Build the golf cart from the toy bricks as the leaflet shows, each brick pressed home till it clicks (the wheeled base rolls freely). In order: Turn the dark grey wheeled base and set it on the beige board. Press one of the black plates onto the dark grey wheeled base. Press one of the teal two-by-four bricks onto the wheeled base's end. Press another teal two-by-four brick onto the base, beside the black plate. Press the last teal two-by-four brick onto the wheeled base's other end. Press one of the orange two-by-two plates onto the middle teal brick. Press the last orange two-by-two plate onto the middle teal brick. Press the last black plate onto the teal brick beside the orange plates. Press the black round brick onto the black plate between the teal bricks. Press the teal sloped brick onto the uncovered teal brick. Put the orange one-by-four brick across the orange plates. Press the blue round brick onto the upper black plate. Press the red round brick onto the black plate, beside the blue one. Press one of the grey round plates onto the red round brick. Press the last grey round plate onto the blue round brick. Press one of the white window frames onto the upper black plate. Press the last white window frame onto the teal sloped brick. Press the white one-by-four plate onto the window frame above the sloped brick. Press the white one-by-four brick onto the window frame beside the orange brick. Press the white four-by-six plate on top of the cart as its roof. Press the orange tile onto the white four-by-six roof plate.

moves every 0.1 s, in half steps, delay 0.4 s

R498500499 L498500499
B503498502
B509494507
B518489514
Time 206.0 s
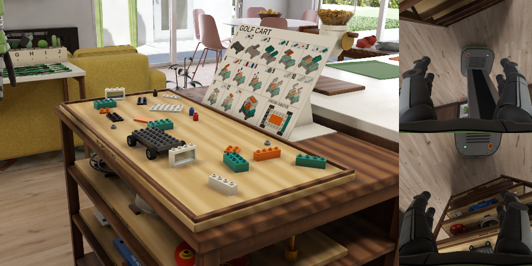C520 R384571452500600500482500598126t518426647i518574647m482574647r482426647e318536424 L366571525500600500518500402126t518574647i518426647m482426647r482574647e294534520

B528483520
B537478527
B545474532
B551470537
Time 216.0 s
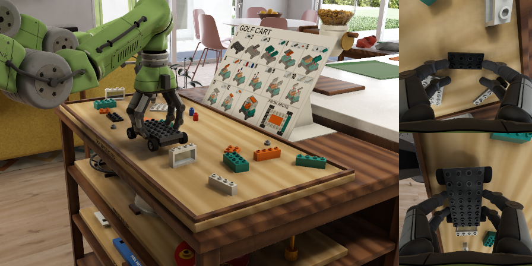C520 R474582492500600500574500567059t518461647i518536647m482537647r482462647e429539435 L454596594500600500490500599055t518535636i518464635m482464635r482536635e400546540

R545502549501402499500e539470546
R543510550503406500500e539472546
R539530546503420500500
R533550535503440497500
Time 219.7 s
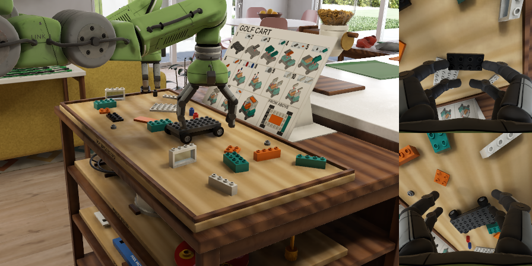C520 R503582492500600500404500471098t518443647i518557647m482557647r482443647e444528442 L461585581501600500484500599054t518535633i518465632m482486627r482514627e403544533

R517498445499400499500e502508483 L545496406497482500500e516494482
R519502441499402499500e502508483 L544498405499480499500e523502466
R523506434500404500500 L544494407500480500500e525502466
R523516434500410500500 L544496407500482500500
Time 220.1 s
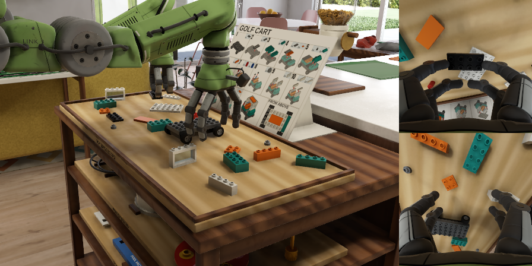C520 R506581483500600501440500420098t518443647i518557647m482557647r482443647e443530439 L470584564500600501473499596054t518535633i518464632m482488626r482512626e406545527

R516526453499440499500 L545496406499484499500
R506532476499474499500 L544498407499486499500
R500522492500492500500 L543500412499488499500
R499508499 L538502421499488499500
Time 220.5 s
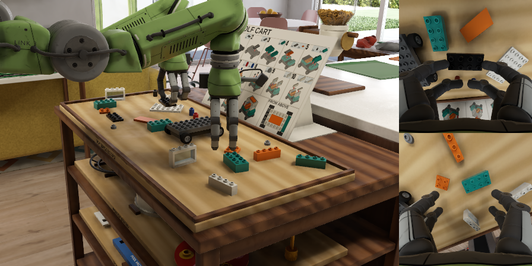C520 R511582469500600501516501401098t518443647i518557647m482557647r482443647e443530433 L481584541499600501458499591054t518535633i518464632m482488626r482512626e412545518

L526508442
L513514465
L502510486499498499500
hold
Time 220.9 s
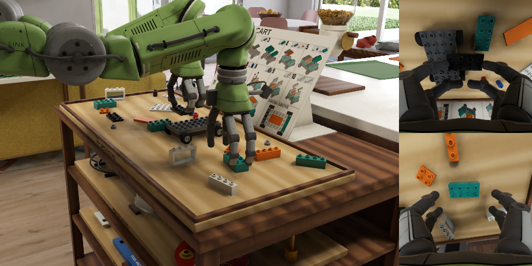C520 R513588464500600501536501407098t518443647i518557647m482557647r482443647e443532432 L491584522499600500449499586054t518535633i518464632m482488626r482512626e419544511

hold
hold
hold
hold
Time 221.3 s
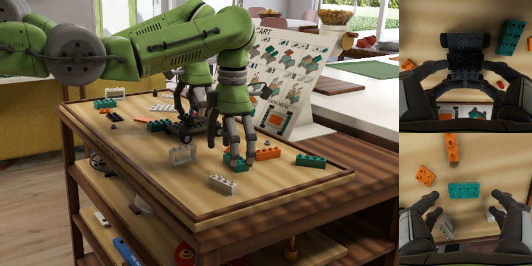C520 R513588464500600501535501406098t518443647i518557647m482557647r482443647e443532432 L494586515499600500446500584054t518535633i518464632m482488626r482512626e420544509

hold
L497500503
hold
hold
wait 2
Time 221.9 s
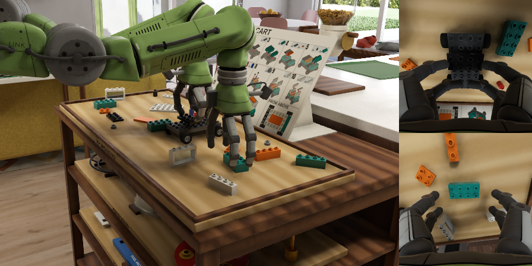C520 R513588464500600500535501406098t518443647i518557647m482557647r482443647e443532432 L494586515500600500446500584054t518535633i518464632m482488626r482512626e420544509

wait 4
L497502500
L499506499500498500500
L499506499
L498504496
L497502500
